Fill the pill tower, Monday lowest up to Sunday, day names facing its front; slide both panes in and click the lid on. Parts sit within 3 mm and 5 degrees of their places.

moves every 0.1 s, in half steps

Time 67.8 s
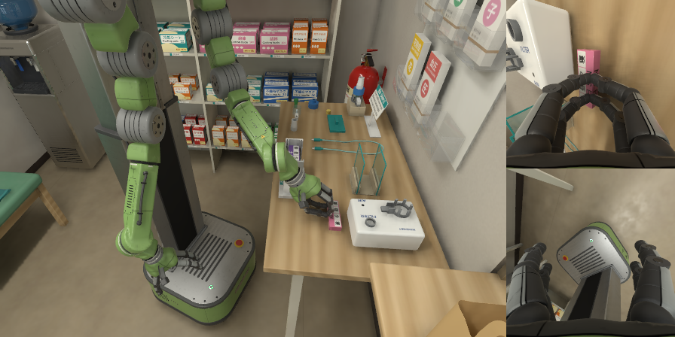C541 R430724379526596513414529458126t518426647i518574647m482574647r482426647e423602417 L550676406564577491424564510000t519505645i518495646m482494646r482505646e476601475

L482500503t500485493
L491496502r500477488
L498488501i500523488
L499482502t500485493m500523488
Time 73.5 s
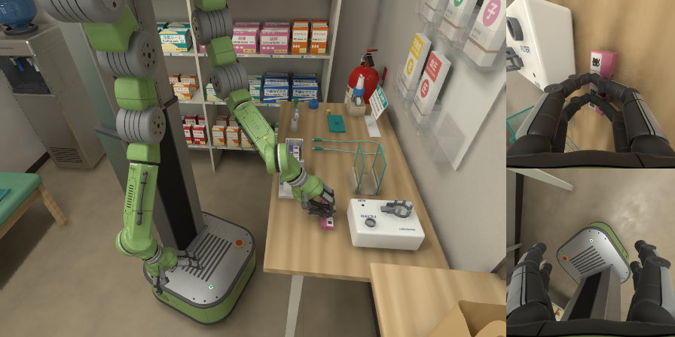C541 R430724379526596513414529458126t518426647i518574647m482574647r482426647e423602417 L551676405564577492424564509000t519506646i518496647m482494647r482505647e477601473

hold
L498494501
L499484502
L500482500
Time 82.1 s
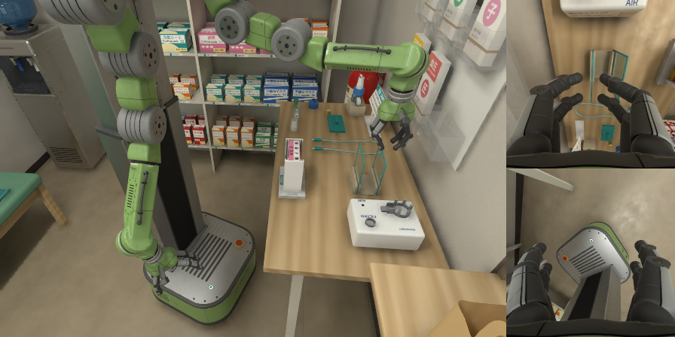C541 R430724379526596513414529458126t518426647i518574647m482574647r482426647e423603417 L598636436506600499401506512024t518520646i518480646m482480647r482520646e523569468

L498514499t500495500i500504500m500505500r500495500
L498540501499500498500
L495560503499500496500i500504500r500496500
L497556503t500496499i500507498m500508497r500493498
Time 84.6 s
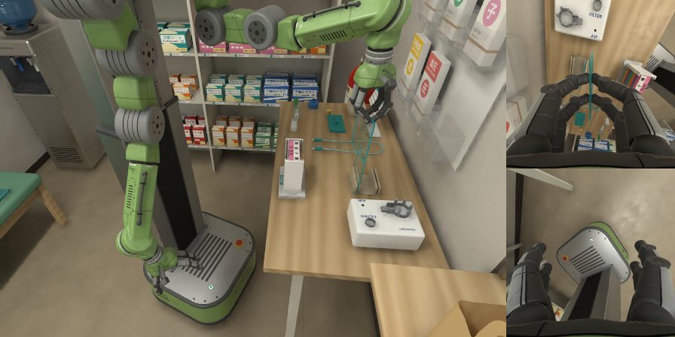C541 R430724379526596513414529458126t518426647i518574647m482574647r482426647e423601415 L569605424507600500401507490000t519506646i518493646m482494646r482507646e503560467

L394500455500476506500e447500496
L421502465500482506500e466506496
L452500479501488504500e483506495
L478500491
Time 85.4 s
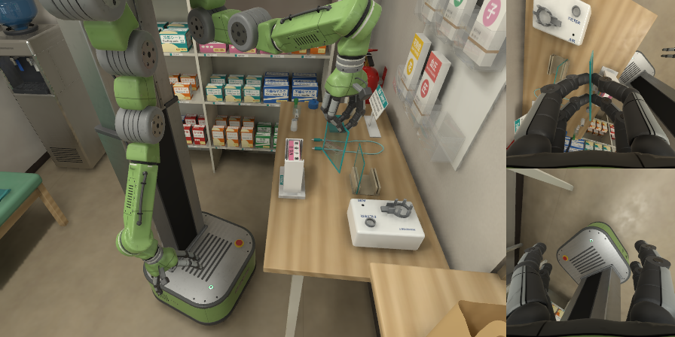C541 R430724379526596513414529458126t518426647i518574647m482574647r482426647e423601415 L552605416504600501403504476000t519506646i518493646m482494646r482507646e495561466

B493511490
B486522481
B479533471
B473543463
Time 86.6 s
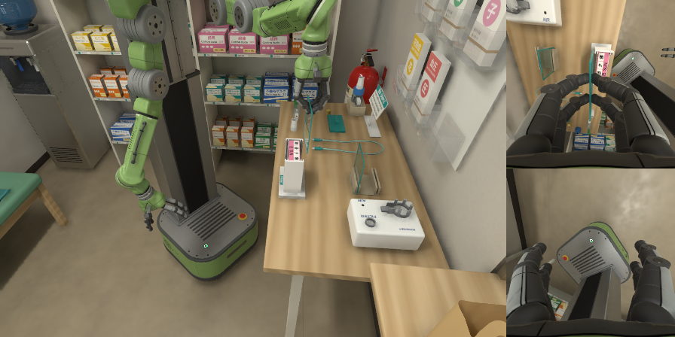C541 R409724441528596504405529486126t518426647i518574647m482574647r482426647e413602477 L535605439504600499400504506000t519506646i518493646m482494646r482507646e496561504

B486522481
B493510491
hold
Li500524486m500525486r500476487
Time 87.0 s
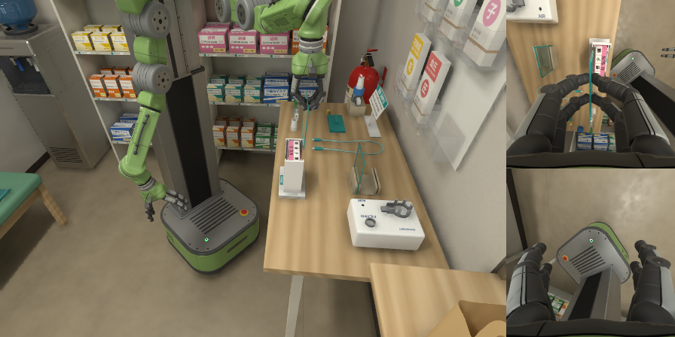C541 R408724448528596503405529489126t518426647i518574647m482574647r482426647e412602484 L534605443504600499401504510000t519506646i518493646m482494646r482507646e497561508

hold
hold
hold
hold
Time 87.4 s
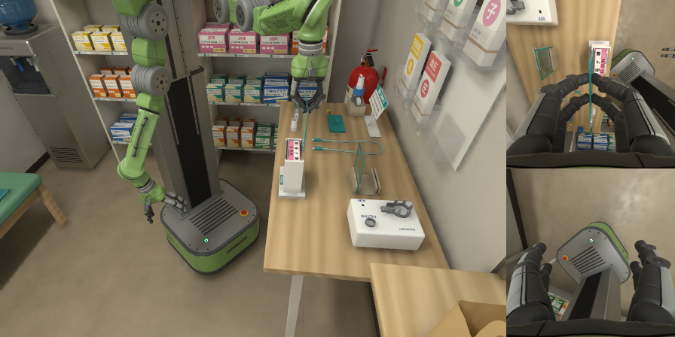C541 R407724447529596504405529490126t518426647i518574647m482574647r482426647e413601484 L534605441504600500401504510000t519506646i518493646m482494646r482507646e497561508

hold
hold
hold
hold
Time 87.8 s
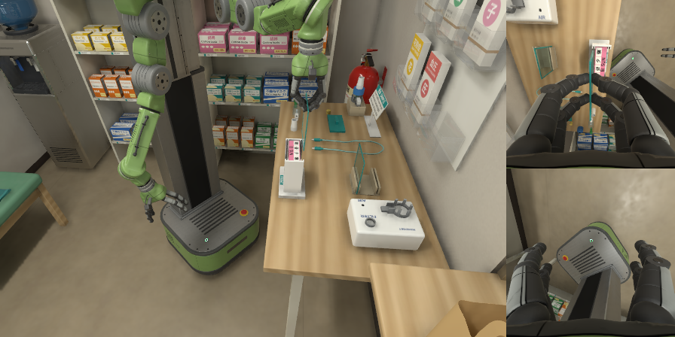C541 R408724448528596504405529490126t518426647i518574647m482574647r482426647e413601484 L534605442504600500401504510000t519506646i518493646m482494646r482507646e497561508

L497514497500502500500
L495526496499504498500
L495532496499504498500
L497526497499504498500
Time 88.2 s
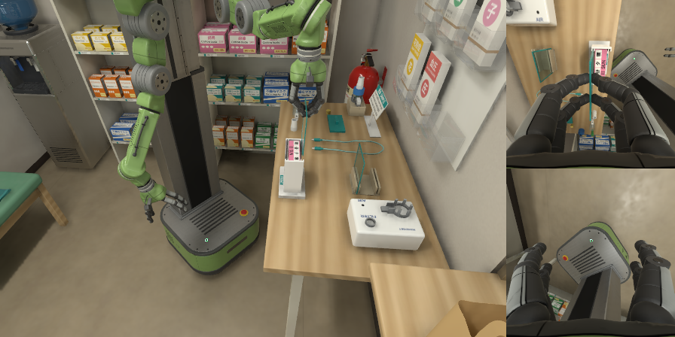C541 R407724448528596504405529490126t518426647i518574647m482574647r482426647e413601484 L533609440505600499401505512000t519506646i518493646m482494646r482507646e496563508

L497516497
hold
hold
hold
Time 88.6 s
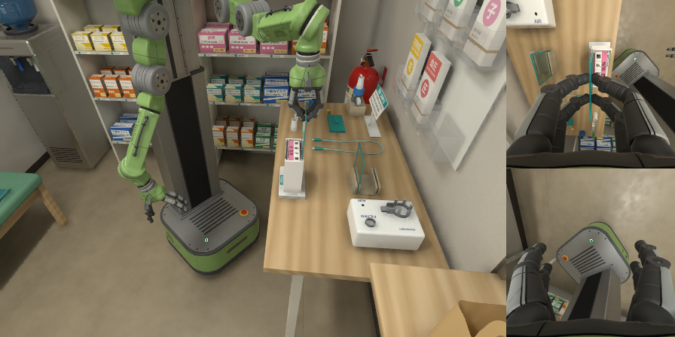C541 R407724448528596504405529490126t518426647i518574647m482574647r482426647e413601484 L533611440505600499401505513000t519506646i518493646m482494646r482507646e496565508

hold
hold
L501498502
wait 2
L499498504
hold
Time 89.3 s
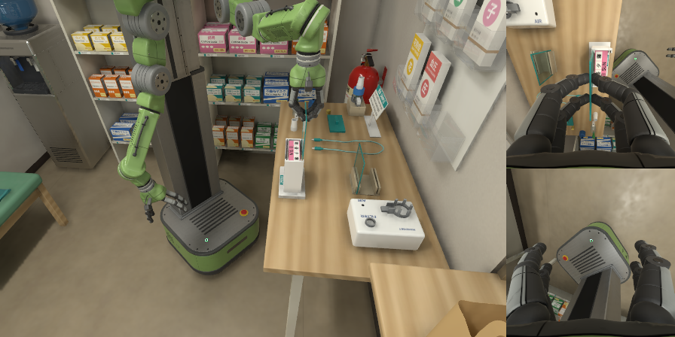C541 R407724448528596504405529490126t518426647i518574647m482574647r482426647e413601484 L533611440505600499401505513000t519506646i518493646m482494646r482507646e496565508

hold
hold
L499500504
hold
L499502504
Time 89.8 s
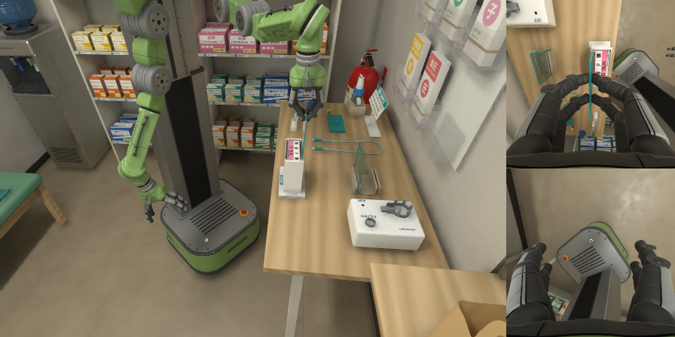C541 R407724448528596504405529490126t518426647i518574647m482574647r482426647e413601484 L533612440505600499401505513000t519506646i518493646m482494646r482507646e496565508

L499504504
L499508504
L499508502
L499508502
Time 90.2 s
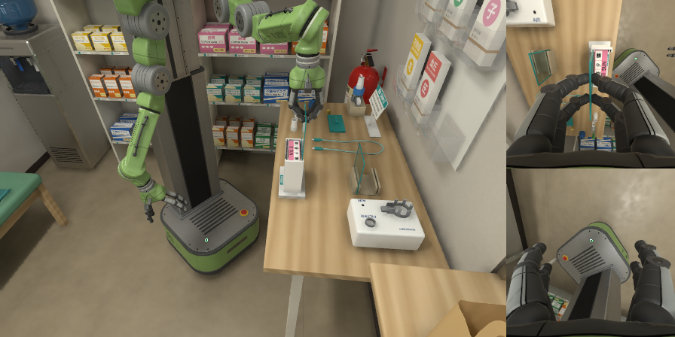C541 R407724448528596504405529490126t518426647i518574647m482574647r482426647e413601484 L533613440505600499401505513000t519506646i518493646m482494646r482507646e496566509

L499506502
hold
hold
hold
hold
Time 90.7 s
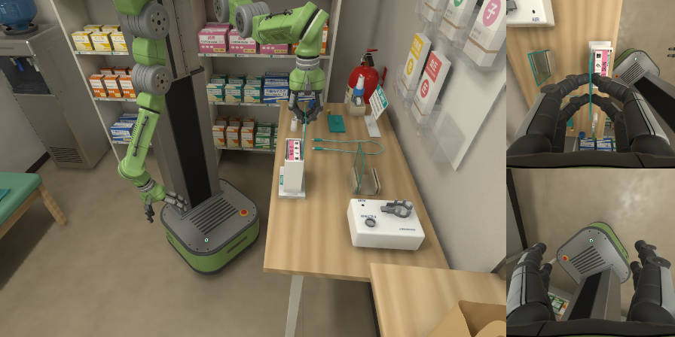C541 R407724448528596504405529490126t518426647i518574647m482574647r482426647e413601484 L533614440505600499401505513000t519506646i518493646m482494646r482507646e496566509

L499522502
L499548502
L499566502
L499568502
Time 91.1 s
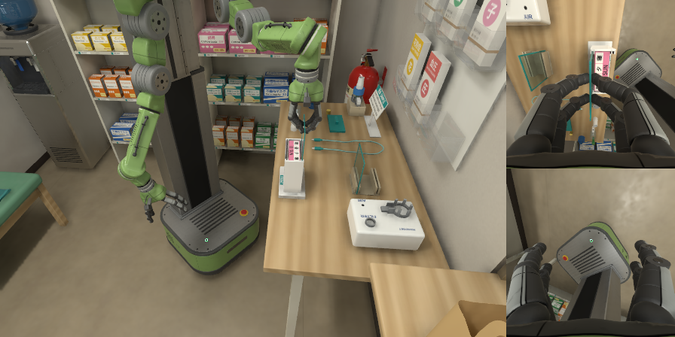C541 R407724448528596504405529490126t518426647i518574647m482574647r482426647e413601484 L533624440505600499401505513000t519506646i518493646m482494646r482507646e496570509

L499570502
L497570503
L497568503
L499560502
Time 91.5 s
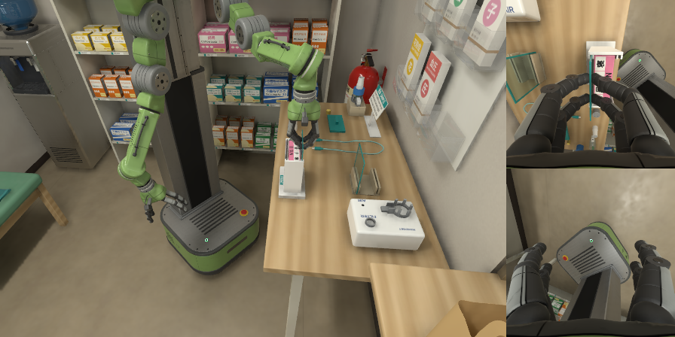C541 R407724448528596504405529490126t518426647i518574647m482574647r482426647e413601484 L533639440505600499401505513000t519506646i518493646m482494646r482507646e495576510

L499546502
L499530502498498499500t500487494i500519490m500519491r500481491
L499516502t500496498i500507497m500507497r500493497
L499506504t500501500i500499500m500499500r500501500
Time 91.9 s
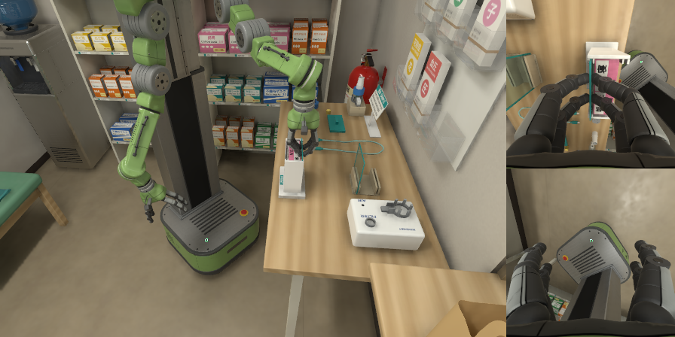C541 R407724448528596504405529490126t518426647i518574647m482574647r482426647e413601484 L534644440505600499401505512000t519506646i518492646m482493647r482507646e495578510

Lt500501500i500499500r500501500
Lt500502500i500499500m500499500r500502500
Lt500503500i500499499m500499499r500503500
Lt500507500i500495499m500494499r500507500
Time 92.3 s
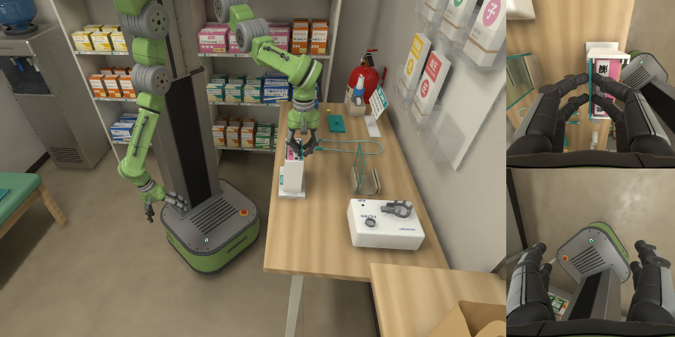C541 R407724448528596504405529490126t518426647i518574647m482574647r482426647e413601484 L533644440505600498401505512002t519508646i518490646m482491646r482509646e495579510

Lt500508501i500493500m500493500r500508501
Lt500509501i500495501m500495500r500509501
L498496501t500508501i500498501r500508501
L499476502t500506501r500507501e501498496
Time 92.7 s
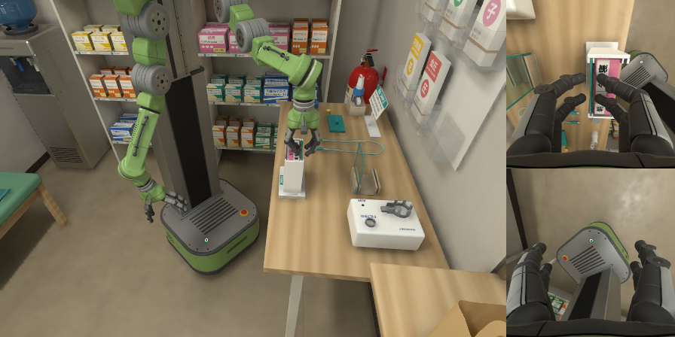C541 R407724448528596504405529490126t518426647i518574647m482574647r482426647e413601484 L533644440505600499401505512017t519517646i518485646m482485646r482516646e495578510

L508452500t500503501m500501500r500503501e505490497
L537442501497500497500t500493498i500508497m500508497r500491497
L567450499493500496500t500486495i500516493m500516493r500481493
L592468499485500489500t500499500i500500501m500499500r500500501
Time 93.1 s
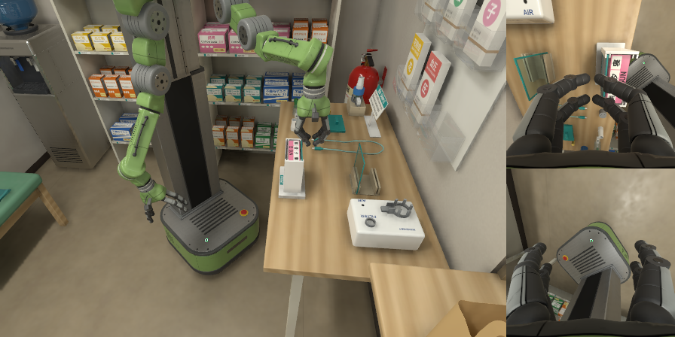C541 R407724448529596504405529490126t518426647i518574647m482574647r482426647e413601484 L543634440507600495401508512000t519510644i518494643m482494643r482508643e498576509

L607484499480500483500t500501501i500499501m500499501r500501501
L615498499492500491500t500506502i500494503m500494503r500506502
L616502496508500502500t500505501i500493501m500493502r500506501
L613504493516500509500t500506501i500490501m500490502r500507501
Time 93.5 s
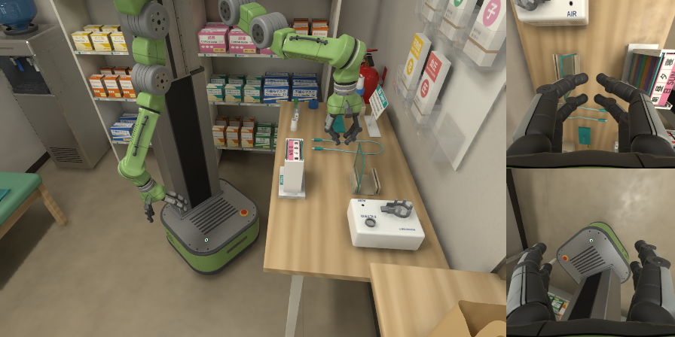C541 R407724448529596503405529490126t518426647i518574647m482574647r482426647e413601484 L566633439510599493401511511013t519516646i518487646m482487646r482515646e509573505

L604508494515500511500r500506501
L580510497510500507500
L552514501
L522510503
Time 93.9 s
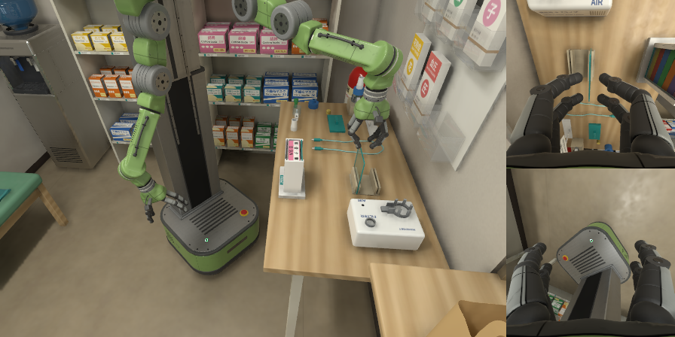C541 R408724447528596504405529490126t518426647i518574647m482574647r482426647e413601484 L580636438505600500401505512023t519520647i518480646m482481647r482519646e524563495

L507502504
hold
hold
hold
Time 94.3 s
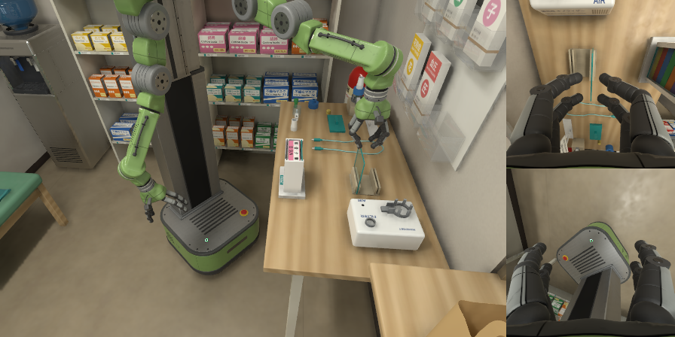C541 R407724448529596503405529490126t518426647i518574647m482574647r482426647e413601484 L582636439505600499401505512024t519520647i518480646m482480647r482519646e525563494

hold
L499500498
hold
hold
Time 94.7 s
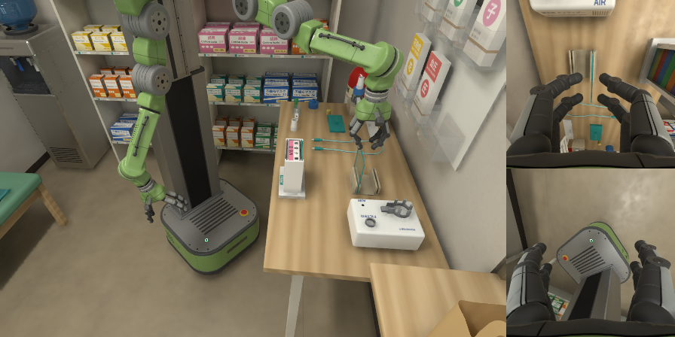C541 R408724448528596504405529490126t518426647i518574647m482574647r482426647e413601484 L582637438505600499401505512024t519520647i518480646m482480647r482519646e525563494

L498498501
hold
hold
L498526501501500498500t500495500i500504500m500505500r500496500
L498550501499500496500
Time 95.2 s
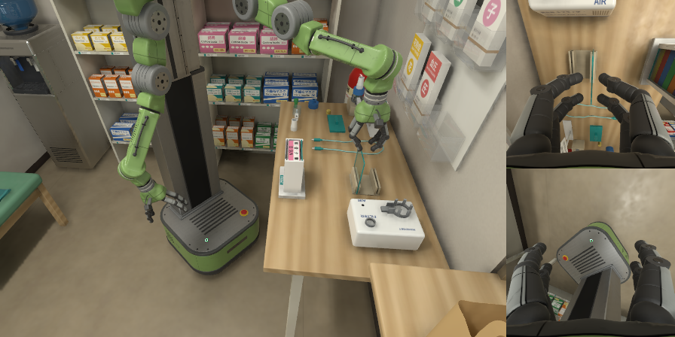C541 R407724448528596504405529490126t518426647i518574647m482574647r482426647e413601484 L581640438506600500401506512020t519517647i518481646m482482647r482518646e525563494

L497562503t500496500i500504500m500504500
L499550502499502496500t500496499i500505499m500506498r500495499
L499534504t500498500i500501500m500502500r500499500
L499514502499500498500t500495500i500504500m500505500r500496500
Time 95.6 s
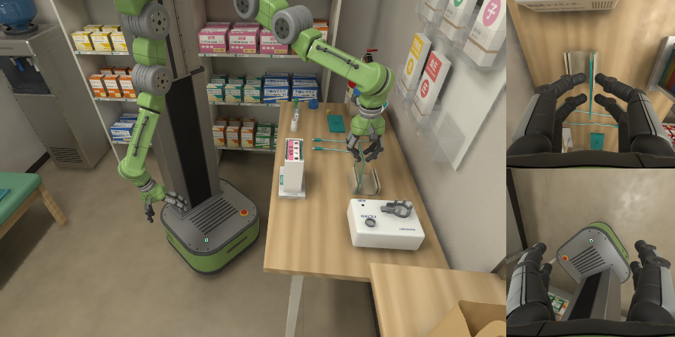C541 R408724448528596504405529490126t518426647i518574647m482574647r482426647e413601484 L582649438508600500401508513012t519513646i518485646m482487646r482514646e525566493

Lr500497501
Lt500495500i500504500m500504500r500496500
Lt500495500i500504500m500505500r500495500
Lt500495500i500504500m500505500r500495500
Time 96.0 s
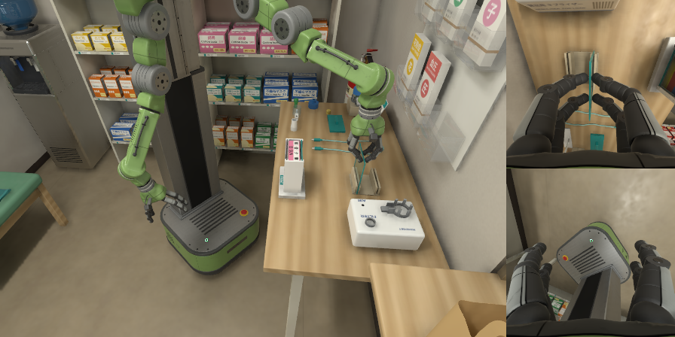C541 R407724448528596504405529490126t518426647i518574647m482574647r482426647e413601484 L582650438508600499401509512003t519508647i518489646m482491647r482510646e525566493

Lt500496500i500504500m500505500r500495500
Lt500501500i500504500m500500499r500495500
L497498503t500495497i500506497m500508496r500494497
L496498505t500488494i500516492m500518491r500484492
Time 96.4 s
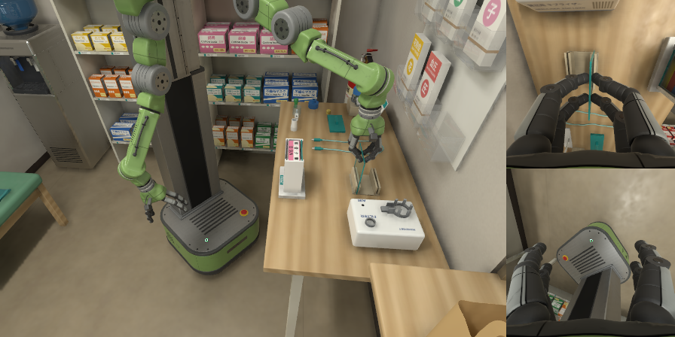C541 R408724448528596504405529490126t518426647i518574647m482574647r482426647e413601484 L581649438508600499401508512000t519507647i518492646m482492647r482507647e525567493

Lt500481490i500523487m500527485r500477486
Li500524487r500476486
hold
Li500523487
L499480502
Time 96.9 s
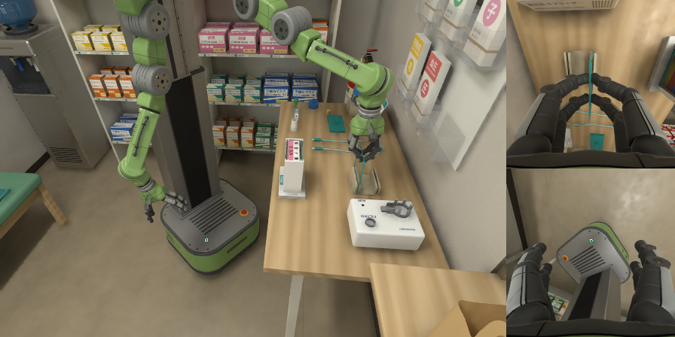C541 R408724448528596504405529490126t518426647i518574647m482574647r482426647e413601484 L581649438508600499401508513000t519505646i518492646m482493646r482506646e525567494

L499448502
L498414501
L493386502e491480508
Re499500498 L483370501e488472507
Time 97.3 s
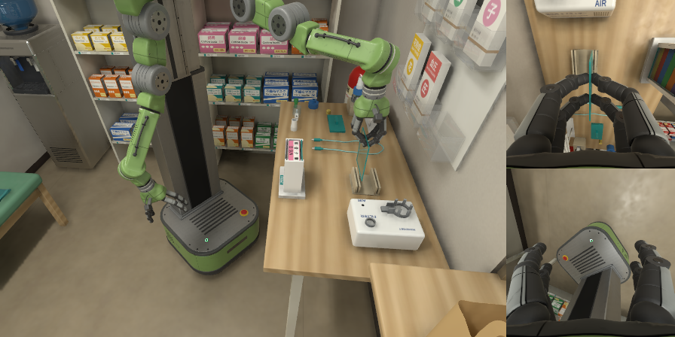C541 R408724448528596504405529490126t518426647i518574647m482574647r482426647e413601484 L581634438509600499401509512000t519505646i518492646m482493646r482506646e523565496

L466370502
L442382505501500502500
L417400506
L393424507503500505500
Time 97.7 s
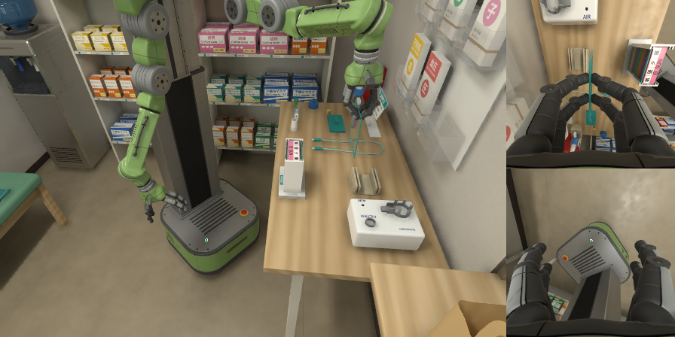C541 R408724448528596504405529490126t518426647i518574647m482574647r482426647e412601484 L568609439509600498401509512000t519505646i518492646m482493646r482506646e516559499

L376450508503498505500
L367474510503498505500
L365490509503498505500
L365500509e438518531
